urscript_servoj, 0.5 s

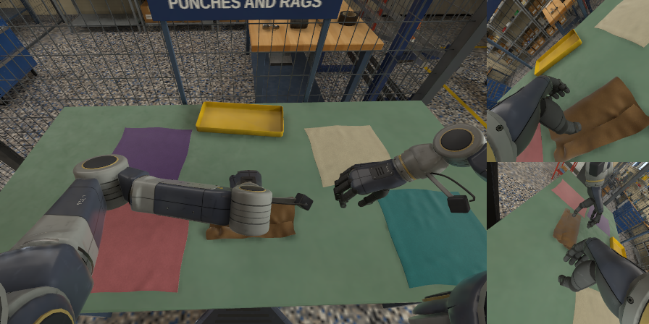R joints 82 90 -103 100 126 -67 -81, 365 -282 953, 0 2 -100, 5 100 2, 31, tips 15 24 125, 21 70 126, 4 70 125, -13 71 121, -27 72 110. L joints 10 63 -94 113 23 -104 96, 390 -24 930, 7 1 -100, -100 -2 -7, 71, tips 15 -4 125, 21 -89 126, 4 -89 125, -13 -90 121, -27 -89 109. Torso joints 599. Base. Head 0 52. Camera 108 -2 1454, 61 0 -79, 0 -100 0
servoj([1.4393, 1.5622, -1.7917, 1.7533, 2.1973, -1.1743, -1.4136]) # right
rq_move(172) # right
set_thumb([0.015, 0.024, 0.125]) # right
set_index([0.021, 0.070, 0.126]) # right
set_middle([0.004, 0.070, 0.125]) # right
set_ring([-0.013, 0.071, 0.121]) # right
set_little([-0.027, 0.072, 0.110]) # right
servoj([0.1671, 1.1062, -1.6402, 1.9654, 0.4010, -1.8168, 1.6740]) # left
rq_move(67) # left
set_thumb([0.015, -0.004, 0.125]) # left
set_index([0.021, -0.089, 0.126]) # left
set_middle([0.004, -0.089, 0.125]) # left
set_ring([-0.013, -0.090, 0.121]) # left
set_little([-0.027, -0.089, 0.109]) # left
set_torso([0.599])
set_base([0.000, 0.000, 0.0000])
set_head([-0.0011, 0.9093])

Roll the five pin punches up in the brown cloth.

servoj([1.4389, 1.5598, -1.7903, 1.7433, 2.1977, -1.1814, -1.4201]) # right
set_thumb([0.015, 0.023, 0.125]) # right
servoj([0.1511, 1.0967, -1.6414, 1.9491, 0.3870, -1.8316, 1.6951]) # left
rq_move(68) # left
set_index([0.021, -0.090, 0.126]) # left
set_little([-0.027, -0.091, 0.109]) # left
